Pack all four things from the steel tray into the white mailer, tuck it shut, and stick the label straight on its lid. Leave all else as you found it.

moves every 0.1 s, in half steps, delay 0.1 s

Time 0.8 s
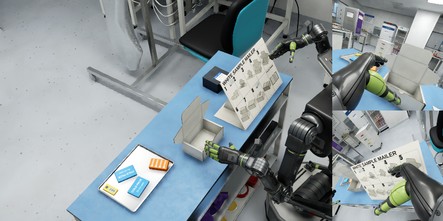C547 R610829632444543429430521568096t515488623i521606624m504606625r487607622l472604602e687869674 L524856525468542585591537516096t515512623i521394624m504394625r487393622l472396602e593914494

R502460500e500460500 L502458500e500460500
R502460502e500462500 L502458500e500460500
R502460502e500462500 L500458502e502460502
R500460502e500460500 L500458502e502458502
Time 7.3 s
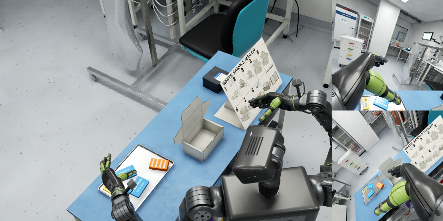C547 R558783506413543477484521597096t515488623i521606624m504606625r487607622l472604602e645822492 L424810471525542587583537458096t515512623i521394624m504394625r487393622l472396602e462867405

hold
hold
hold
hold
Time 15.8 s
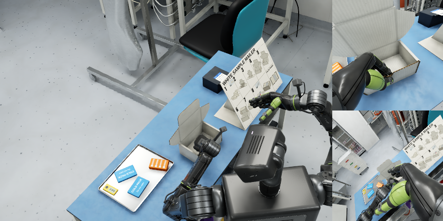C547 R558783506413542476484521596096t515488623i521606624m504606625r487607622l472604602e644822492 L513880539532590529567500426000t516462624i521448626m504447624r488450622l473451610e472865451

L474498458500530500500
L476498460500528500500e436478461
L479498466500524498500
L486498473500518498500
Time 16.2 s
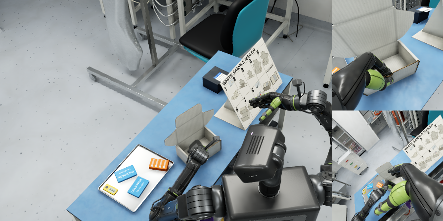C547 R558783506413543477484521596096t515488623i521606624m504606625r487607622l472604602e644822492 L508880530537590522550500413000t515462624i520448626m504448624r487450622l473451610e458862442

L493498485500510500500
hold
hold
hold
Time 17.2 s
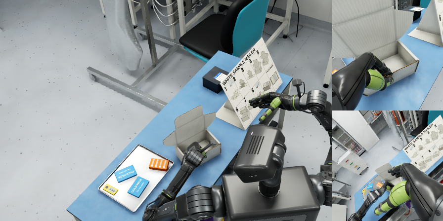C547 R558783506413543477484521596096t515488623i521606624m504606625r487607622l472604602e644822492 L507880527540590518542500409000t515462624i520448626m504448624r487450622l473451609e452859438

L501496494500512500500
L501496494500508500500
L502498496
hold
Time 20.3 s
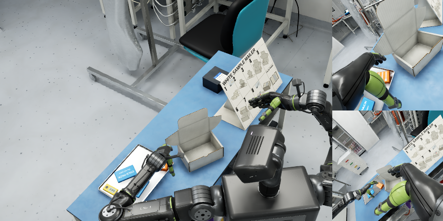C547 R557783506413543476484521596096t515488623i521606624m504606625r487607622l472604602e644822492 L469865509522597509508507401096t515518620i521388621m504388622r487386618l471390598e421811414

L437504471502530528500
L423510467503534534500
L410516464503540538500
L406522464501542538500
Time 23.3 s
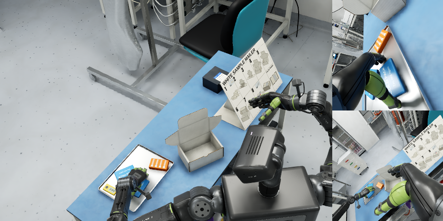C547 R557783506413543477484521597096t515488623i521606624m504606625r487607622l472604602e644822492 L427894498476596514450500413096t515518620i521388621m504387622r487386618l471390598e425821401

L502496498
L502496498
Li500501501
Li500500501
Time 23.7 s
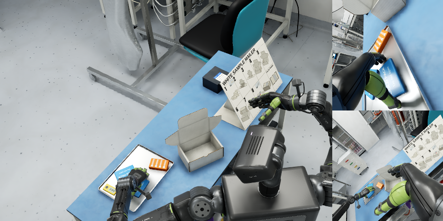C547 R557783506413543477484521596096t515488623i521606624m504606625r487607622l472604602e644822492 L427894498476596514450500413096t515518619i522387620m504387622r487386618l471390598e425821401

hold
hold
L502496498t500495503i500508504m500506504r500507504l501507505
L502494498t500489505i500513505m500511504r500512504l501510507
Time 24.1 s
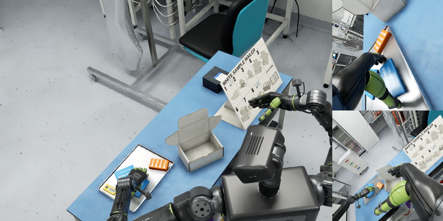C547 R557783506413543477484521597096t515488623i521606624m504606625r487607622l472604602e644822492 L427894498476596514450500413096t515518620i521388621m504388622r487387618l471390598e425821401

Lt500488504i500514504m500512503r500512503l500510506
Lt500498501i500503501m500499500r500504501l500503502
Lt500496501i500501501m500498500r500501500
Lt500492502i500502501m500500501l500499500
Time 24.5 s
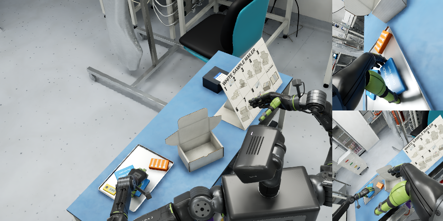C547 R557783506413543477484521597096t515488623i521606624m504606625r487607622l472604602e644822492 L428893498476596514450501413096t515511623i521396624m504395625r488398622l472399604e425821401

Lt500489503i500505502
Lt500491502i500506502m500502500
Lt500489503i500509503m500505500r500503500l500503501
L500500500i500510503
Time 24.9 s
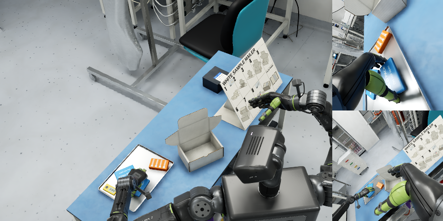C547 R557783506413543477484521597096t515488623i521606624m504606625r487607622l472604602e644822492 L428893498476596514450500413096t515509624i521394624m504396626r488399622l472399604e425821401

L500492498
L500478498
L502450498
L505424493500502500500t501487503i500507502m500502500r500501500
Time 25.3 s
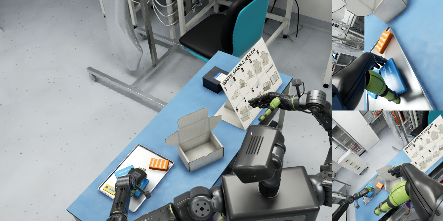C547 R557783506413543477484521596096t515488623i521606624m504606625r487607622l472604602e644822492 L427891498476596514450500413096t515510624i521396625m504397626r488401622l472402605e425821400

L514412473500506500500
L520410450500510500500e527528445
L524416430500514500500e539540438
L527420419500518500500e545546442
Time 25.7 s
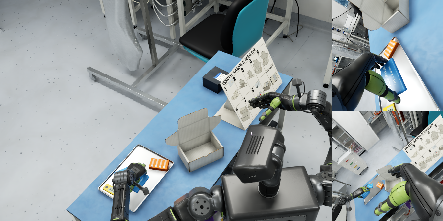C547 R557783506413543476484521596096t515488623i521606624m504606625r487607622l472604602e645822492 L429874492477596515447500415096t515510624i521396625m504397626r488402622l472402605e429823392

L535422421498520500500e542544452
L546426434498520500500
L566450480498522500500
L583478531498522500500
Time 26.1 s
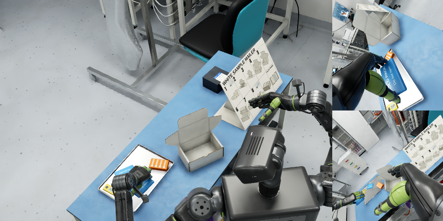C547 R557783506413543477484521597096t515488623i521606624m504606625r487607622l472604602e644822492 L436858477479596519436500424096t515510624i521396625m504397626r488402622l472402605e437832381

L588498566498518500500
L583510581500514500500
L580516585500514500500e442422595
L580516583502514500500e445390609
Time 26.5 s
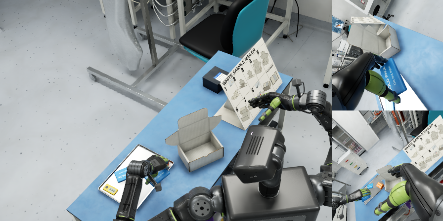C547 R557783506413543477484521597096t515488623i521606624m504606625r487607622l472604602e644822492 L454856488481596520426499433096t515510624i521396625m504397626r488402622l472402605e429824393

L577514577502512498500
L575514574502512498500
L571514574502512500500
L571516576502512500500
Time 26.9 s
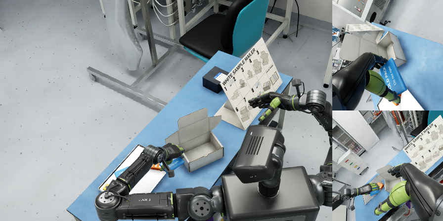C547 R557783506413543477484521597096t515488623i521606624m504606625r487607622l472604602e644822493 L471861507483596521419499441096t515510624i521396625m504397626r488402622l472402605e420797419

L577516579502512500500
L581516581502512498500e569438642
L581516581504514498500e576462628
L582514583504514500500e572492610
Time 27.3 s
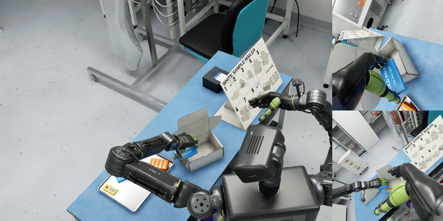C547 R557783506413543477484521596096t515488623i521606624m504606625r487607622l472604602e644822493 L487865524485596522414499449096t515510624i521396625m504397626r488402622l472402605e430777451

L573512572502512498500e558516585
L557508555502508498500e550512564
L535504535504506500500i499506502m500503501e540502543
L515500515e522496520
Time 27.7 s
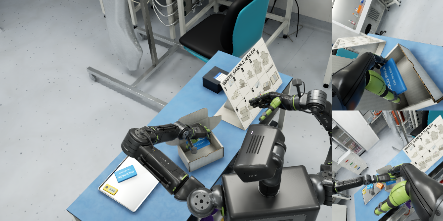C547 R558783506413543477484521596096t515488623i521606624m504606625r487607622l472604602e644822493 L500869537487596523411499455096t515510624i521396625m504397626r488402622l472402605e444777470

Le505502506
L500496498
hold
hold
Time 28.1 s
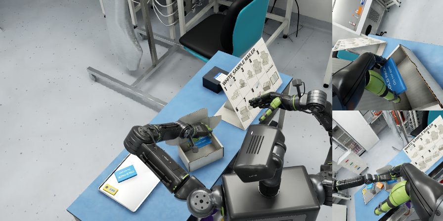C547 R558783506413543477484521597096t515488623i521606624m504606625r487607622l472604602e645822492 L502869540487596525410499457096t515509624i521396625m504397626r488402622l472402605e446776473

L505500493500502500500
L511504487500504500500
L511504487500504500500
L505500492
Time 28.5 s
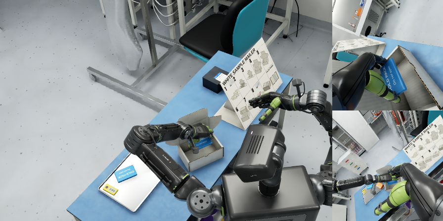C547 R558783506413543477484521596096t515488623i521606624m504606625r487607622l472604602e645822492 L503869539488596525409500458096t515509624i521396625m504397626r488402622l472402605e446776473

hold
hold
hold
R502502498 L502502498
R502516498e500518500 L502514498e502518502
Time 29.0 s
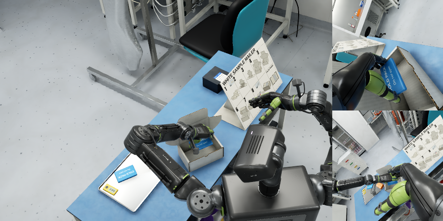C547 R558783506413543476484521596096t515488623i521606624m504606625r487607622l472604602e645822492 L503870538488596525409500459096t515509624i521396625m504397626r488402622l472402605e446776473

R502532498e498536502 L502532498e500536500
R500546496e498548500 L502546496e500550500
R500550496e502552496 L502550498e502552504
R500552498e504554496 L500550498e503550506
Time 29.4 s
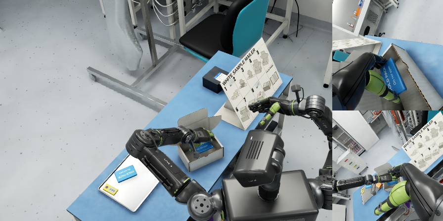C547 R558791506413543476484521596096t515488623i521606624m504606625r487607622l472604602e645829492 L503878538488596525409500459096t515509624i521396625m504397626r488402622l472402605e447783473

R502546498e500548498 L500544498e500548502
R502538498e498542500 L502538498e498544500
R500534498e498538500 L502536496e500542500
R500534498e500536502 L502532498e500538500
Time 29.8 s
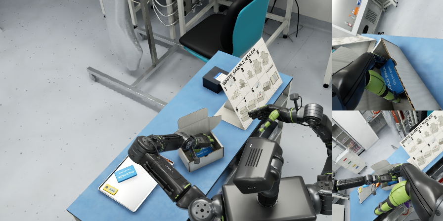C547 R558801506413543476484521596096t515488623i521606624m504606625r487607622l472604602e645839492 L503888538488596525409500459096t515509624i521396625m504397626r488402622l472402605e447793474

R502526498e497530506 L502524498e497538494
R502510498 Le495522494
hold
hold
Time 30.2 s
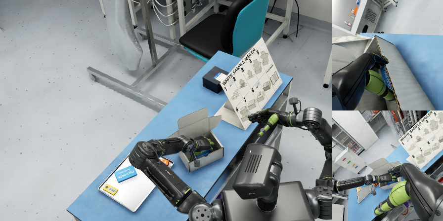C547 R558806506413543476484521596096t515488623i521606624m504606625r487607622l472604602e644845493 L503893538488596525409500459096t515509624i520396625m504397626r488402622l472402605e446800473

Lt500489503m500504500
L500500498
Lt500492502i500505501m500503500l501501501
L500498498t500497501i500502500m500501500l500500501
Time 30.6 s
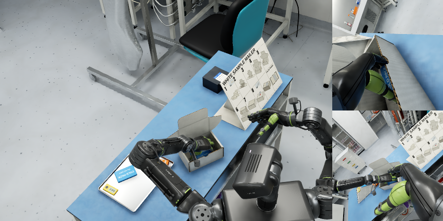C547 R558806506413543477484521596096t515488623i521606624m504606625r487607622l472604602e644845493 L503893538488596525409500459096t515509624i521396625m504397626r488402622l472402605e447799473

L500494498t500501500i500499500m500499500r500499500l500499499
L502488498t500503499i500496499m500497499r500496500
L502480498t500505499i500495498m500494498r500494500l499493496
L502466498t500507497i500496498m500494498r500488497l499490495
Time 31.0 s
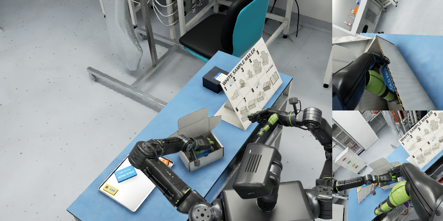C547 R558806506413543477484521596096t515488623i521606624m504606625r487607622l472604602e644845493 L503891538488596525409500459096t515512623i521393624m504395625r488399622l473404606e446799473

L500452498i500496498l500492496
L500436496i500496498m500498499
L499422494l500496498e488474473
L499416486l499497498e485470467
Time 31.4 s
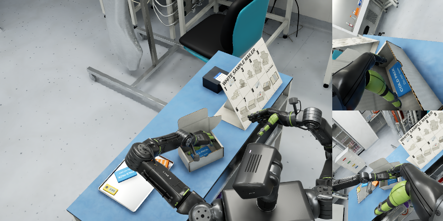C547 R558806506413543476484521596096t515488623i521606624m504606625r487607622l472604602e644845493 L503880538488596525409500459096t515518621i521393624m504389623r487389619l473395602e444796469

L493420470l499497498e478474458
L481436443l499496498e466478439
L467456423t500499500e455488422
L449472418l500499499e446512410
